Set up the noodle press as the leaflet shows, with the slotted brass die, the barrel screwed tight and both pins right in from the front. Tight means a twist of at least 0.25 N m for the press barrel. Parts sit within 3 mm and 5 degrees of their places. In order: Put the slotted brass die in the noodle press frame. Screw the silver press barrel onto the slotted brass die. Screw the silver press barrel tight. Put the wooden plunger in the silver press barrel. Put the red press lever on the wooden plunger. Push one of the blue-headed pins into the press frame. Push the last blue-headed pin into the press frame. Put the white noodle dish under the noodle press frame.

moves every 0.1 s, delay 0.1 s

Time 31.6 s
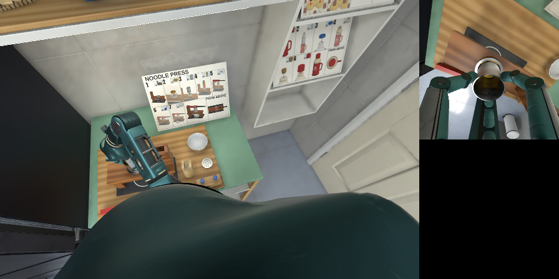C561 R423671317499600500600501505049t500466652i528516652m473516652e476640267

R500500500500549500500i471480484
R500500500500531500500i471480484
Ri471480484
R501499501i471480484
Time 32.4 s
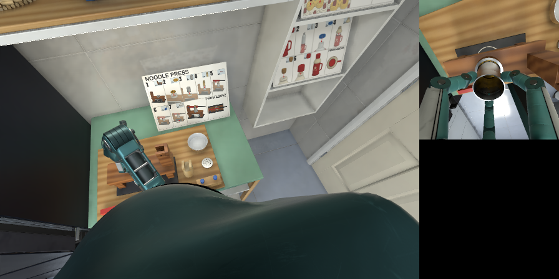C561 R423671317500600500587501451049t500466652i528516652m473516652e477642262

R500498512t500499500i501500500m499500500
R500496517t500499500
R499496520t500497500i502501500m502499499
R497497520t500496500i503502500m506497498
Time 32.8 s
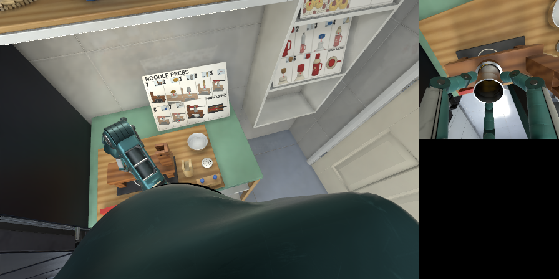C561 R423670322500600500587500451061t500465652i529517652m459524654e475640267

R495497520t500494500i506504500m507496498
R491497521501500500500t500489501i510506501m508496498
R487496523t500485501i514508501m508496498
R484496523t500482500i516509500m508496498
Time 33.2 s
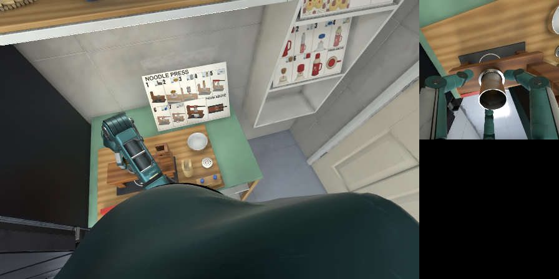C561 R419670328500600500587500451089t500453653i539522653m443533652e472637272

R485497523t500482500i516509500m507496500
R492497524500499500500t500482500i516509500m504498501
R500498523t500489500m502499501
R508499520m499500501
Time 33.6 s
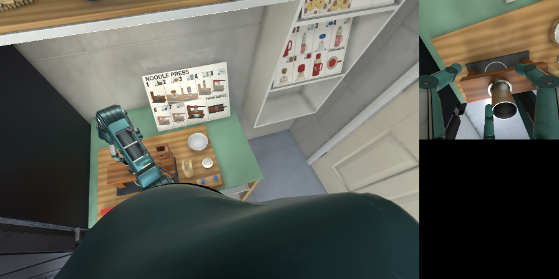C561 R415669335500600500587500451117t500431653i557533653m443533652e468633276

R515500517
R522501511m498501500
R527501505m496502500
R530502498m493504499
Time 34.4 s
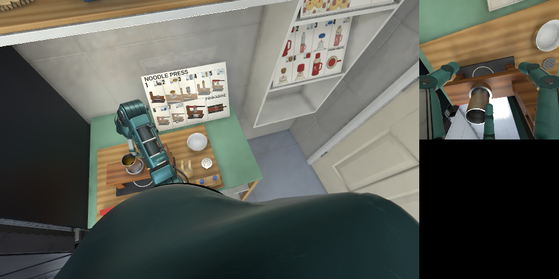C561 R430669337500600501587500451120t500431653i559534653m442533653e475637274

R494501478m491505498
R485501481
R478501486
R473500493m500500499
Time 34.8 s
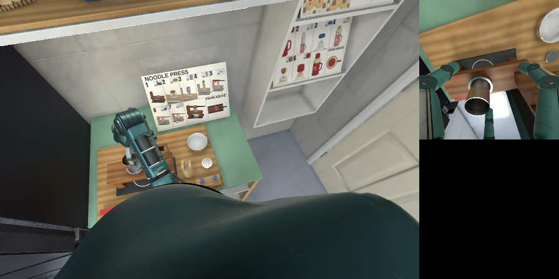C561 R426670330500600500588500452127t500431653i559534653m432539651e474638271

R471500500m503498501
R473500507m506496502
R479500513m508495502
R489500518m509495502
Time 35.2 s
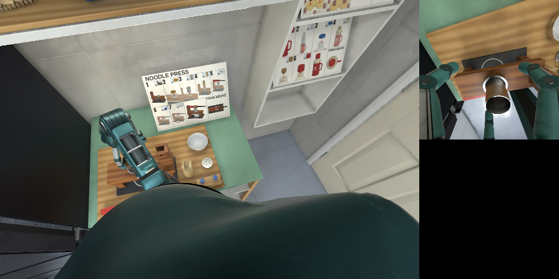C561 R416670332501600500587499452127t500430653i559534653m433539651e469635274

R497500520m510494502
R506500520m509495502
R515501518m509495502
R524502513m507496501
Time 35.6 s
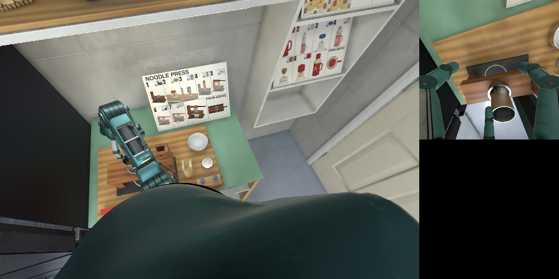C561 R416669340500600500587500450120t500430653i559534653m442534653e468632279

R531503506
R532503497m499501500
R528503490m495503500
R521502484m493504500
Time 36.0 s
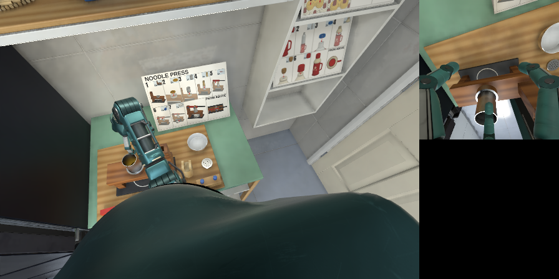C561 R427669340500600500587500451115t500431653i559534653m448530653e473635277

R512502480m491505499
R503502479m491505499
R495501479m490506498
R485501482m491505498
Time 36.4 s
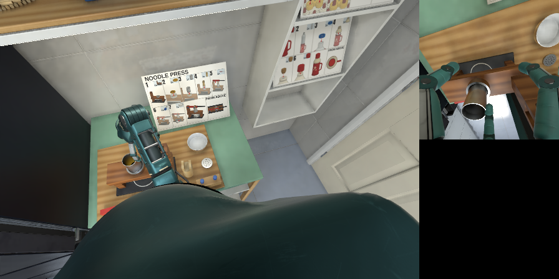C561 R430670333500600500588500452121t500431653i559534653m441534653e476638272

R477500486
R471499493
R470499500m503498501
R473500508m506497502
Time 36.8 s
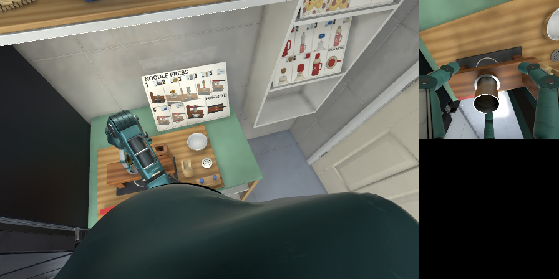C561 R421670329501600500588500452128t500431653i559534653m432540650e472637272

R479500514m508495502
R489500519m509495502
R497500520m509495502
R506500520m509495502
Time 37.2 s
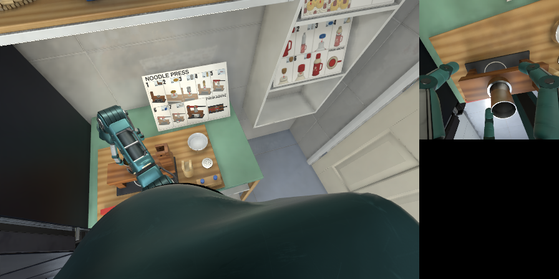C561 R414670335500600500587500451125t500430653i559534653m436537652e468633277

R515501518m509495501
R524501513m507496501
R531502506
R532503498m498501500
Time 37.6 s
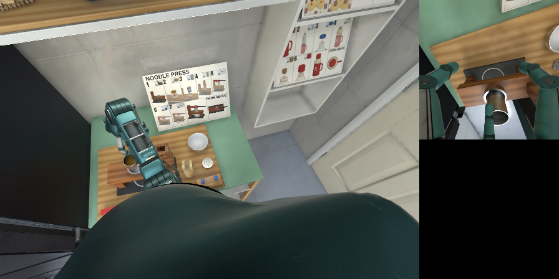C561 R422670341500600500587500450116t500430653i559534653m448530653e471633279

R528503491m495503500
R521502484m493504499
R512502480m491505499
R503501479m491505499
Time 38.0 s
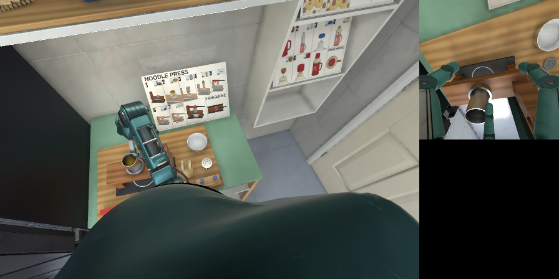C561 R430670337500600501587500451117t500431653i559534653m446531653e476637274

R494501479m490506499
R485501482m492505498
R478500486
R472499493
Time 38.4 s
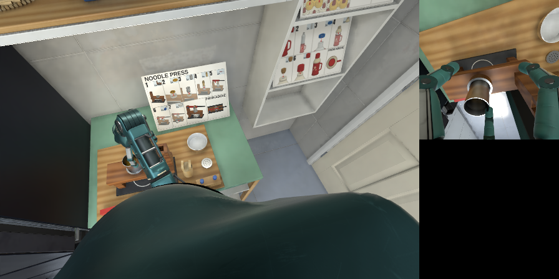C561 R426671329500600500588500452126t500431653i559534653m434538651e474639270

R472499499500500500500m502499500
R483501497500493500500m505497501
R496502491500485501500m507496502
R504502487500481501500m507496502
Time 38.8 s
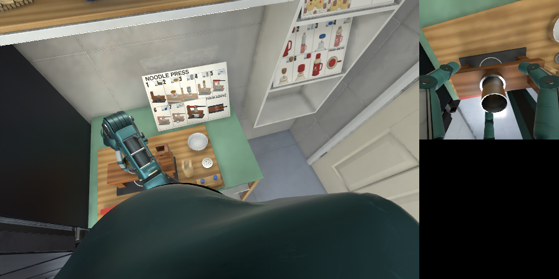C561 R420671327500600500592500462125t500430653i559534653m436537651e473638270

R507501485500481500500m505497501
R506501484500481500500m502499501
R504502485500480500500
R503503487499481500500
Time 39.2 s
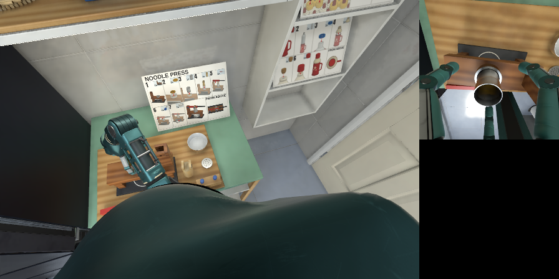C561 R422672321500600501599500490122t500430653i559534653m440535653e475639269

R503502489499484500500
R502501493500491500500
R502500497500497500500
hold
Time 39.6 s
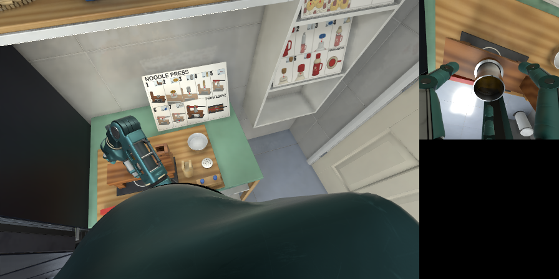C561 R423673317500600501600500505122t500430653i559534653m440535653e476640267

R500500500
hold
hold
hold
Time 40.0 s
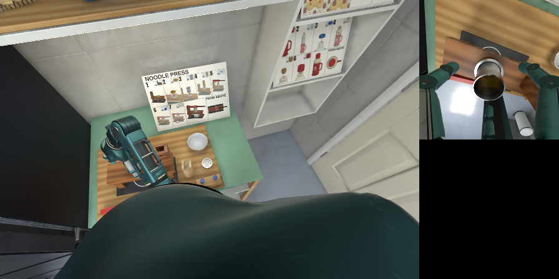C561 R423673317500600500600500505122t500430653i559534653m440535653e476640268

R500501500
hold
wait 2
Rt500505500i496498500m504498500
Rt500511500i492495500m509495500
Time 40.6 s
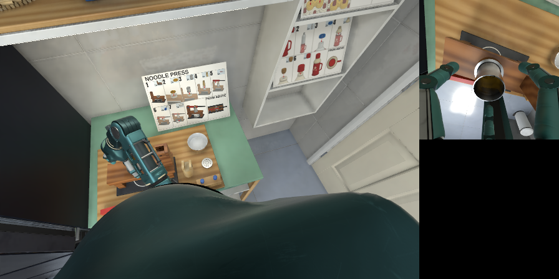C561 R423673317500600500600500505120t500431653i559534653m441534653e476640268

Rt500511500i491495500m509495500
Rt500508500i491495500m509495500
Rt500505500i491495500m510494500
Rt500504500i490494500m510494500
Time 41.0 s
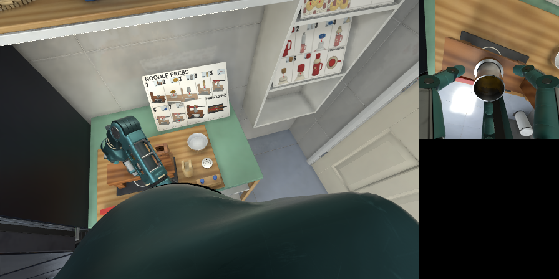C561 R423673317500600500600500505095t500443653i548528653m452528653e476640268

Rt500505500i490494500m510494500
Rt500507500i490494500m510494500
Rt500508500i489494500m511494500
Rt500511500i489494500m511494500
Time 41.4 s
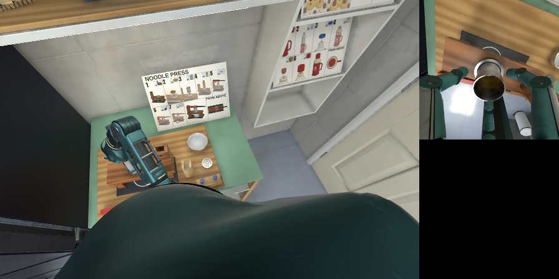C561 R423673317500600500600500505071t500451653i536521653m464521653e476640268

Rt500512500i490494500m510494500
Rt500512500i495497500m505497500
Rt500512499i499499499m501499499
Rt500502499i493496497m507496497
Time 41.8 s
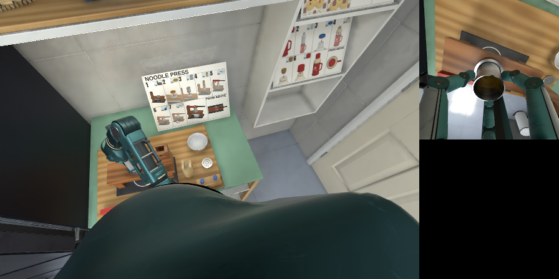C561 R423673317500600500600500505053t500465653i530517653m471517653e476640268

Rt500505497i485491494m515492494
Rt500511496i478487491m522488491
R499499500500505500500t500513495i477487490m522487490
R499499500500515500500t500513496m522488491
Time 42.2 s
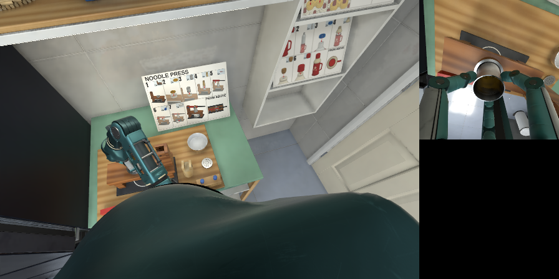C561 R423673317500600500600500502050t500465651i528516652m472516652e476640267

R499499500500523500500
R499499500500525500500
R499499500500525500500
R499499500501526501500t500512496
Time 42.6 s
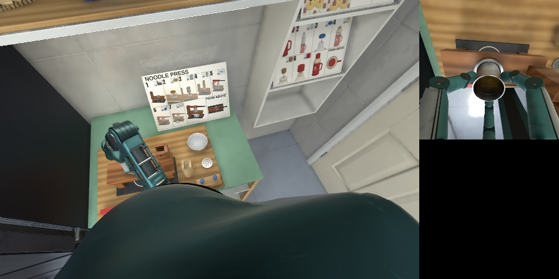C561 R423673317501600500595499468050t500465651i528516652m472516652e476641264

R499499501501520501500
R499499501500510500500
hold
hold
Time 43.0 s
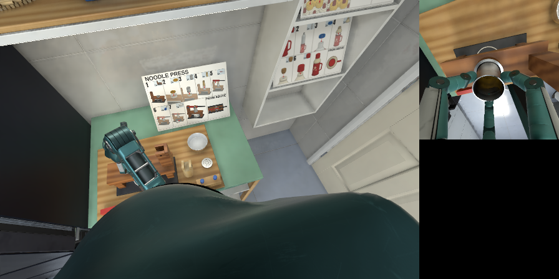C561 R423673317500600500587500451050t500465651i528516652m472516652e477642262

Rt500509498i483490494m516491494
Rt500503499i494497498m506497498
Rt500499500i501500500m499500500
Rt500499500
Rt500498500i501501500m499501500
Rt500497500i501501500m499501500
Rt500494500i506503500m494503500
Ri507504500m493504500
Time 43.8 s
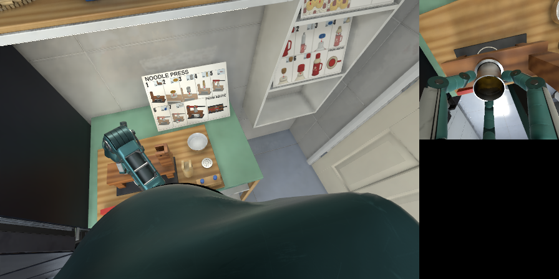C561 R423673317500600500587500451057t500462652i531518653m469518653e476642262

Rt500498501i505503500
Rt500499501m498501500
hold
R501500499500497500500
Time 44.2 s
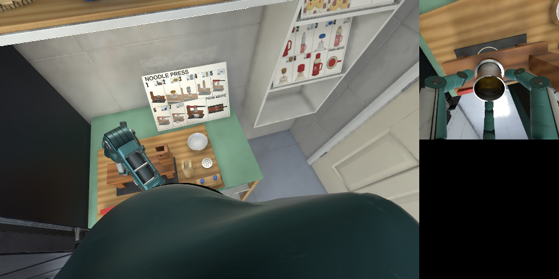C561 R423673317500600500587500452068t500458652i537521653m463521653e476642262

R501500499500494500500
R500501500500490500500
R500501501500487500500
R500500501500484500500
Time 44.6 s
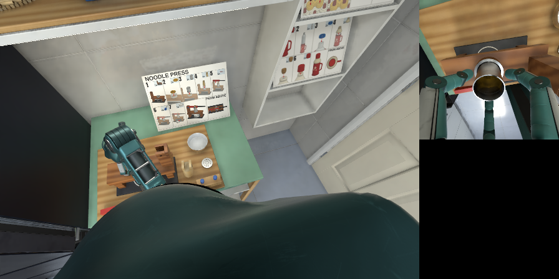C561 R423673317500600500592500461068t500458652i537521653m463521653e477642263

R500499500500483500500
R500500500500483500500
R500500500500484500500
R500500500500485500500
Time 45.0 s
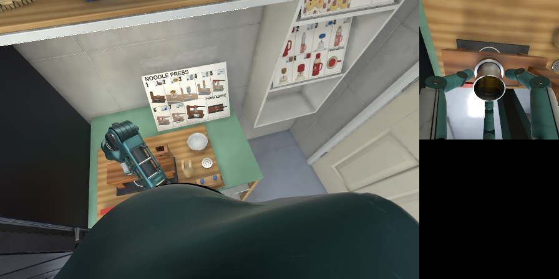C561 R423673317500600501599500485068t500458652i537521653m463521653e476641266

R500499500500486500500
R500500500500489500500
R500500500499493500500
R500500500499496500500
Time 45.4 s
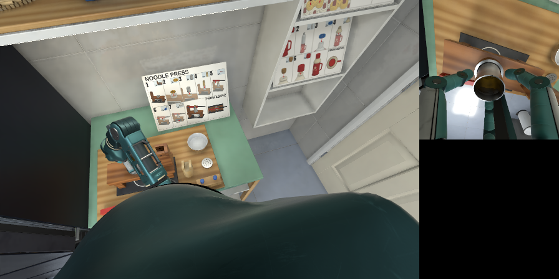C561 R423673317500600501600500503068t500458652i537521653m463521653e476640268

hold
hold
Rt500503500i497498500m503498500
Rt500508500i492496500m508496500
Rt500512500i489494500m511494500
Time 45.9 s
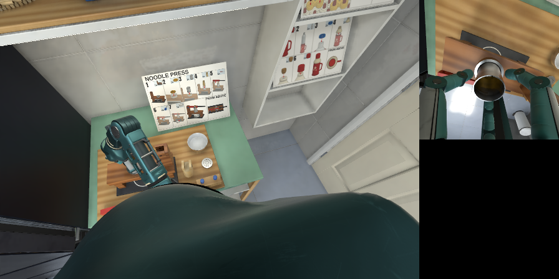C561 R423673317500600500600500505065t500459653i535520653m465520653e475640268

Rt500503499i496497499m505497499
Rt500507497i490494496m511494496
Rt500513495i483490492m518490492
R500500500500502500500t500517495i479488491m521488491
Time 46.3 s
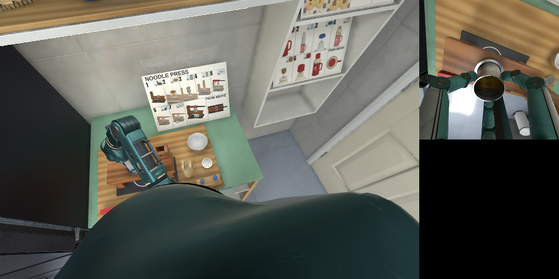C561 R423673317500600500600500505051t500466652i529517652m471517652e475640268

R500499500500511500500
R500499500501520500500t500515495
R501499500501524500500
R501499500500525500500
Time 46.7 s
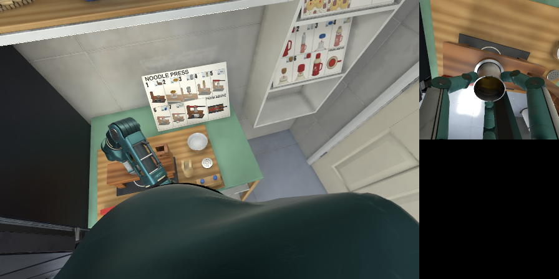C561 R423673317500600500599500486050t500467652i529517652m471517652e476641265

R500499500500526500500
R500499500500524500500
R500499500501515500500
hold
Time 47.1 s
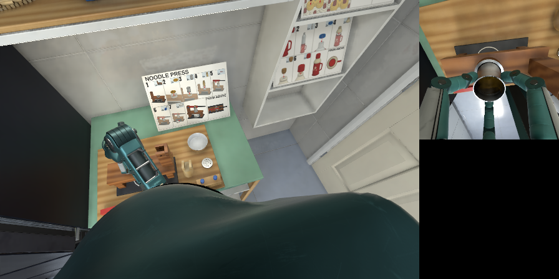C561 R423673317500600500589500454050t500467652i529517652m471517652e477642262

R500499500500502500500
hold
Rt500511496i485491494m515491494
Rt500504499i495497499m505497499
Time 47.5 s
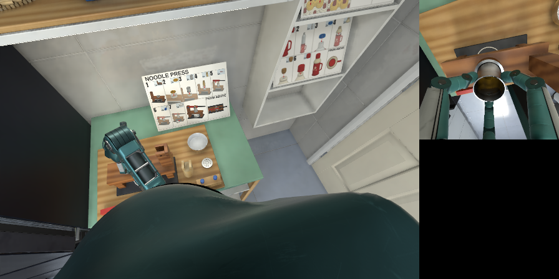C561 R423673317500600500588500453050t500467652i529517652m471517652e477642262

Rt500499500i501500500m499500500
Rt500499500
Rt500498500i501501500m499501500
Rt500498500i502501500m499501500
Rt500494500i505503500m495503500
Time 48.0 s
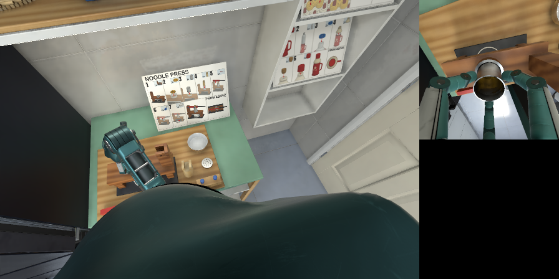C561 R423673317500600500588500452055t500465652i531518652m469518653e477642262

hold
hold
hold
R500499500
R500490500t500499501
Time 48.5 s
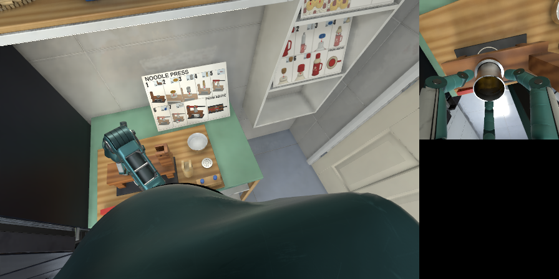C561 R423673317500600500587500452066t500459652i536521652m464521653e477642262

R501480500501500500500
R504473501503502503500
R508471501506504506500
R518471501508508509500
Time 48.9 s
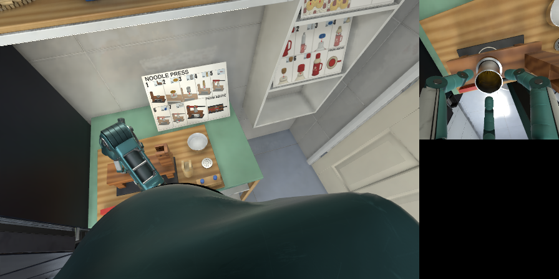C561 R424664318497600503586504450066t500458653i536521652m464521653e477642262

R529472502509511510500
R540474503508513509500
R546477504507514508500
R550484506505514506500
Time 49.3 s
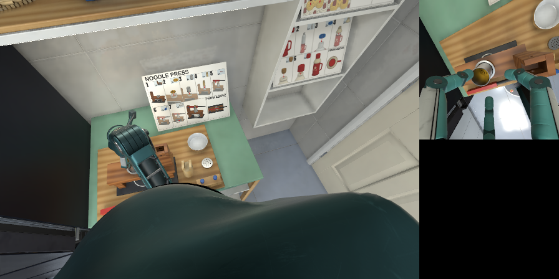C561 R436652319485597517575523438066t500458653i536521652m464521653e486645256

R553492507503514503500
R553501506500513500500
R552510506497512498500
R548521506493510496500
